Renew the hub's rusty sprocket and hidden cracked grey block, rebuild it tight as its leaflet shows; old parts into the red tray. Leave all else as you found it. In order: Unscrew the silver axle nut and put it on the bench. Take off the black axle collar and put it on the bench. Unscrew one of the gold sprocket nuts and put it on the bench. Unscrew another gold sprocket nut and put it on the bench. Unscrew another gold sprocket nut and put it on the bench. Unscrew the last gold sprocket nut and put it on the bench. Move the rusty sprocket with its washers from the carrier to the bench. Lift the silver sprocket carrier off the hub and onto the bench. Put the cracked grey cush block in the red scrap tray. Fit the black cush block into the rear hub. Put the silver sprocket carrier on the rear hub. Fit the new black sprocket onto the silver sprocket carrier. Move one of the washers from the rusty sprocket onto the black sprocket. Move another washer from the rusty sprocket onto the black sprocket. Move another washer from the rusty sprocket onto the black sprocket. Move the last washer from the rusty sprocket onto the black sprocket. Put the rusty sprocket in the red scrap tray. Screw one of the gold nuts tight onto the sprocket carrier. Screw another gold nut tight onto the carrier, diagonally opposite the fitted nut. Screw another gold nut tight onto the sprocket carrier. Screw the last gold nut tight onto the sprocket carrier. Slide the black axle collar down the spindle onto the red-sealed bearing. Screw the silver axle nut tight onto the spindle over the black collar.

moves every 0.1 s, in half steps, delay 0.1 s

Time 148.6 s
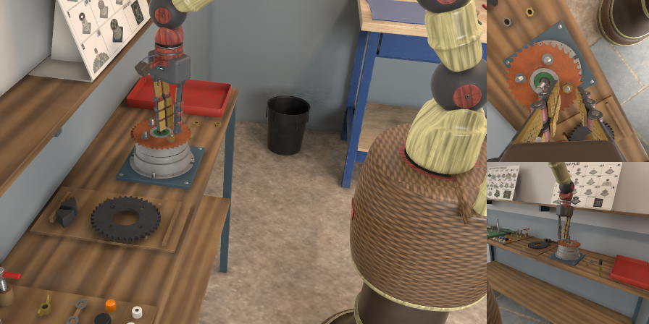C533 R462670546501600499578499438028e545546541

R499526503
R498518504
R497510502
R497506502
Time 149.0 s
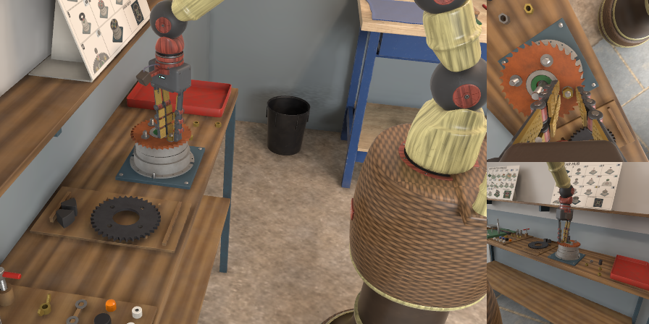C533 R463674546501600499579499439028e544548541

hold
R497504502500500500481
hold
hold
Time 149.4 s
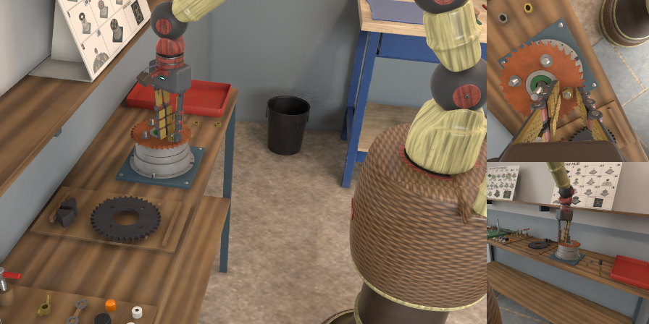C533 R463674546500600499579499439028e544548541

hold
hold
hold
hold
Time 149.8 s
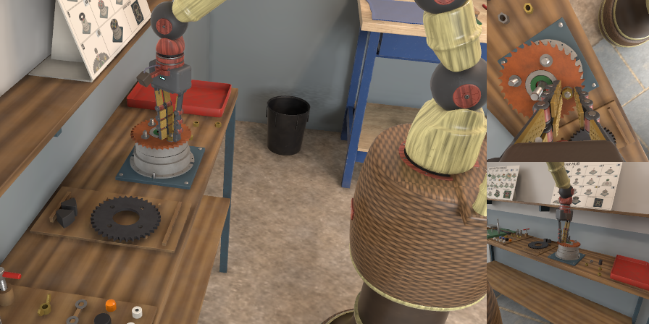C533 R462674546500600499579499439017e544548541

hold
hold
hold
hold
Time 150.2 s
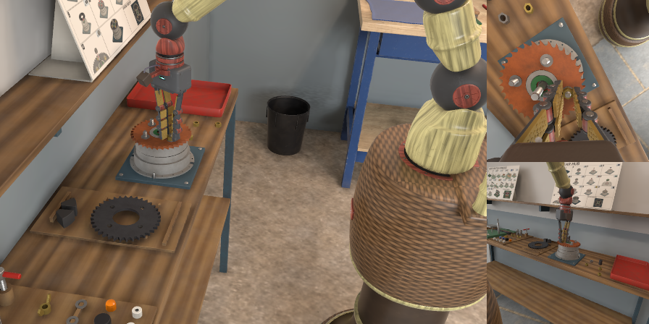C533 R462674546500600499579499439016e544548541

hold
R495504503499454498500
R495504503499408498500
R495504503500390500500
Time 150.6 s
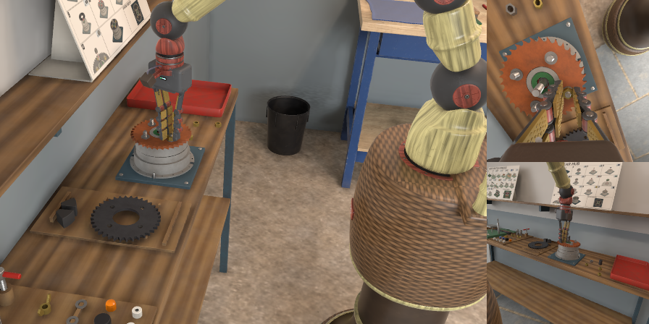C533 R462674546501600500595499468016e543548541

R495504503500390500500
R495504503500390500500
R494504501500390500500
R494504501500390500500
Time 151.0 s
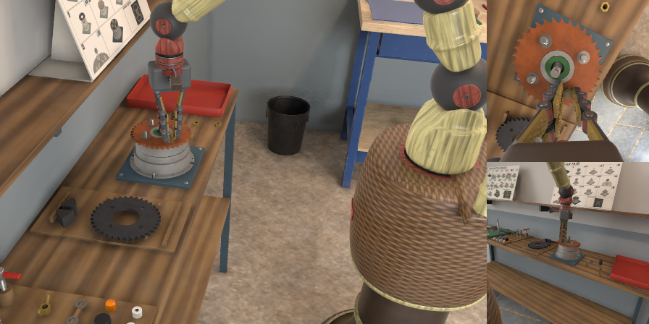C533 R462674546500600500587500549016e543548541

R494504501500390500500
R494504501500390500500
R494504501500390500500
R494504501500388500500
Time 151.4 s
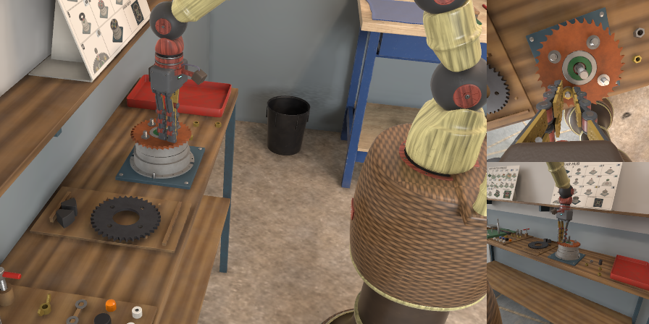C533 R462674546500600500523500597016e543548541

R496504500500388500500
R496504500500390500500
R496504500500390500500
R496504500500390500500
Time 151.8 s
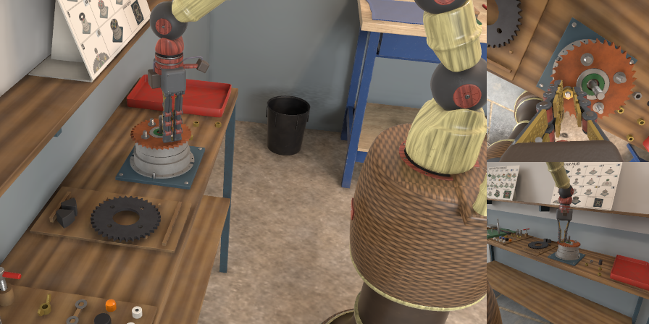C533 R462674546500600500435500576016e543548541

R497504502500390500500
R498504501500390500500
R498504501500390500500
R498504501500390500500
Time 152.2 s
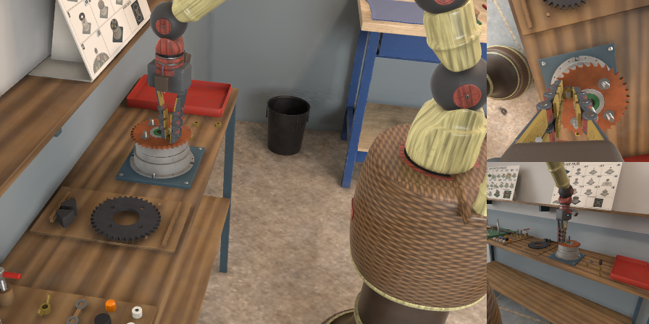C533 R462674546500600499401500513016e544548541

R498504501500398500500
R498504501498436501500
R497504502498476501500
R497504502500496500500
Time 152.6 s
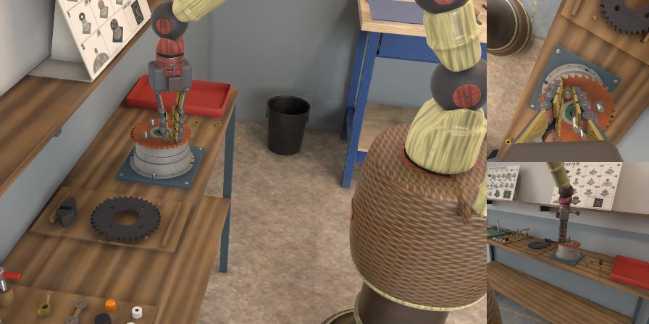C533 R462674546500600499407499464016e544547541

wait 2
R497504502500500500510
R497504502500500500508
hold
R497504502499510498500
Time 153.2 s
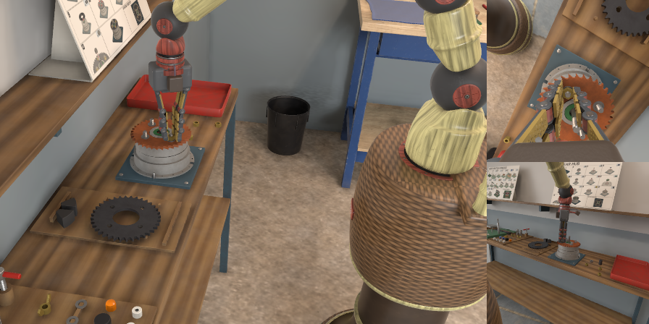C533 R462674546500600499407499464017e544547541

R497504502499548498500
R495504503500588500500
R495504503500606500500
R495504503500610500500
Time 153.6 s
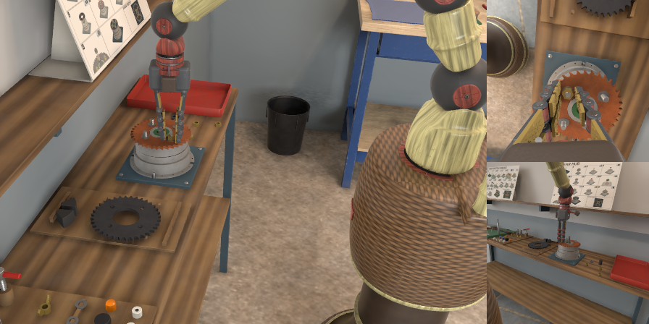C533 R462674545499600499402500518024e544547541

R496504505500612500500
R495504503500612500500
R495504503499610498500
R495504503499610498500
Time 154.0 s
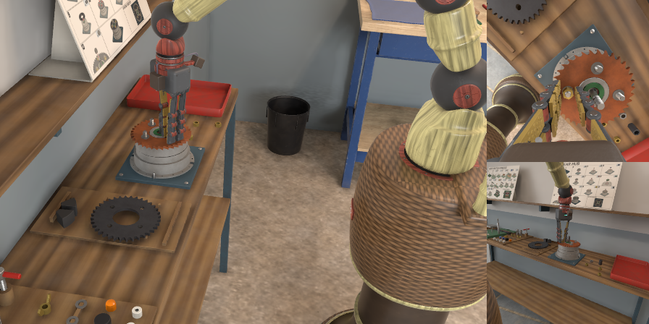C533 R462674546500600500457500590024e544547541

R496504505500612500500
R498504504500612500500
R498504504500610500500
R498504504499610498500
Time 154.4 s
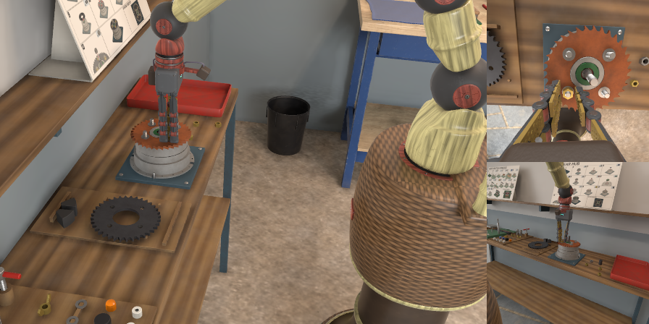C533 R462674546500600501528499596024e544548541

R498504504499612498500
R498504504500612500500
R498504504500610500500
R498504501500610500500
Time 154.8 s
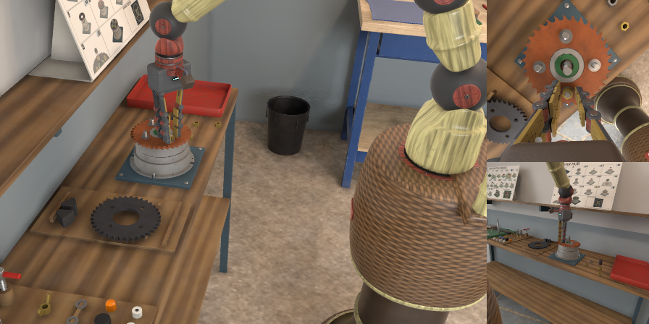C533 R462674546500600501590499543024e544548541

R497504502500612500500
R497504502499612498500
R498504504499610498500
R498504504500602500487
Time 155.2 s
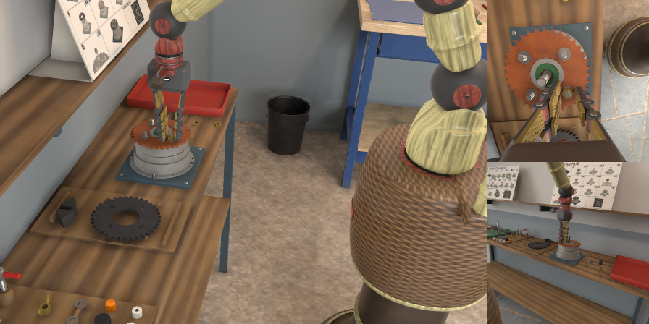C533 R462674546501600500588499453024e543548541

R498504501500564500500
R498504501500524500500
hold
R495504503500492500500
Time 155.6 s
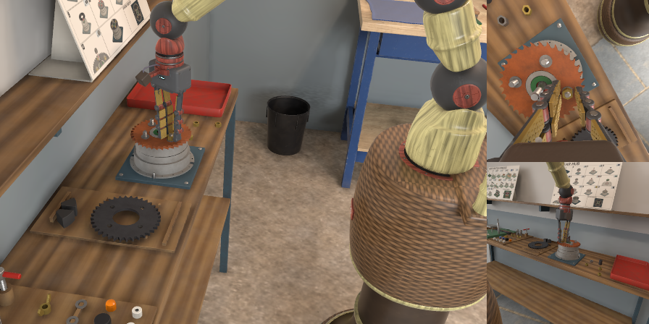C533 R463674546501600500577499437021e544548541

R495504503500454500500
R497504502499412498500
R495504503499392498500
R497504502500388500494
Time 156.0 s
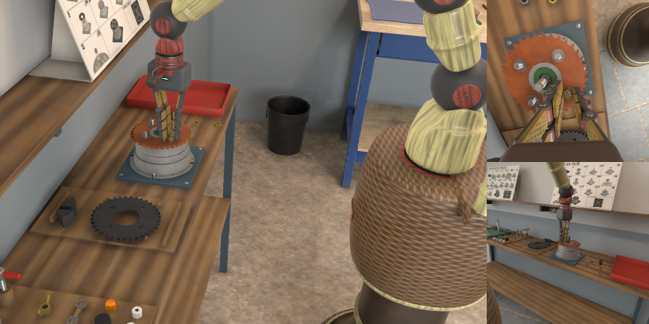C533 R462674546501600500599499486016e544548541

R497504502500388500500
R497504502499390498500
R497504502499390498500
R497504502500388500500
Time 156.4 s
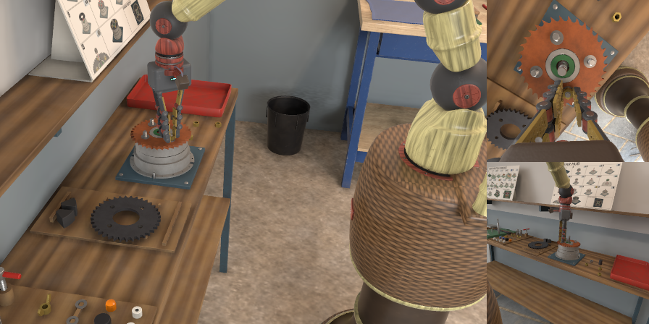C533 R462674546500600500576500564016e544548541

R497504502500388500500
R497504502502390499500
R497504502501390497500
R497504502501388497500
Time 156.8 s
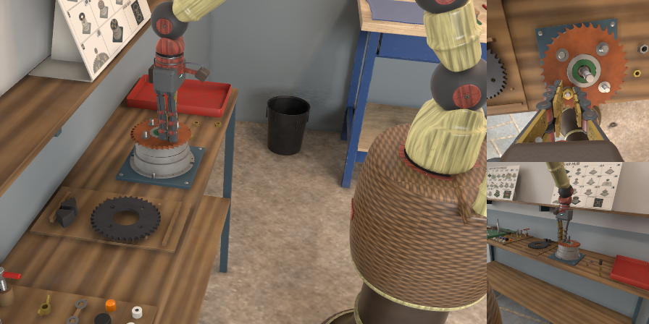C533 R462674546499600500503500600016e544547541

R497504502500388500500
R497504502500390500500
R497504502500390500500
R497504502502388499500
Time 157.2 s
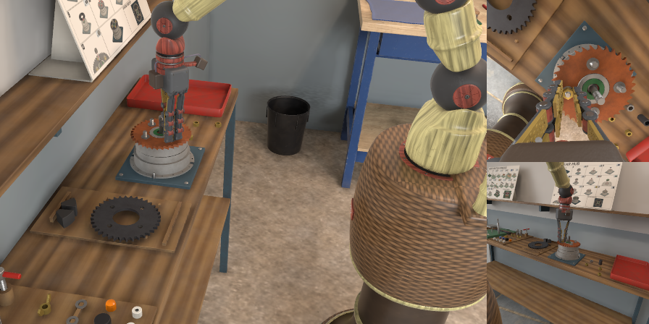C533 R462674546499600499428500569016e544547541

R498504504502388499500
R498504504500390500500
R498504504500390500500
R498504504500396500500
